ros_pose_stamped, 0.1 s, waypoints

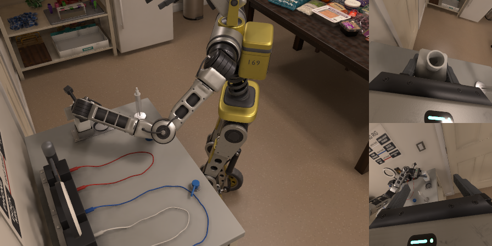R 375 -103 405, 65 70 -30, 69 -71 -16, 110. L 594 304 111, 49 -59 -64, -76 -64 1, 54. Base. Camera -39 1227 1016, 15 -71 -68, -98 -21 0
right_pose: {position: {x: 0.3748, y: -0.1033, z: 0.4053}, orientation: {x: -0.764, y: -0.259, z: -0.519, w: 0.282}}
right_gripper: {position: 0.1100}
left_pose: {position: {x: 0.5943, y: 0.3043, z: 0.1109}, orientation: {x: 0.822, y: -0.381, z: 0.383, w: 0.181}}
left_gripper: {position: 0.0539}
base: {forward: 0.0000, left: 0.0000, turn_left: 0.000}

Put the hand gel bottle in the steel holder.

right_pose: {position: {x: 0.3745, y: -0.1035, z: 0.4055}, orientation: {x: -0.764, y: -0.259, z: -0.519, w: 0.283}}
left_pose: {position: {x: 0.5935, y: 0.3047, z: 0.0838}, orientation: {x: 0.825, y: -0.376, z: 0.384, w: 0.176}}
left_gripper: {position: 0.0436}
base: {forward: 0.0005, left: 0.0000, turn_left: 0.000}
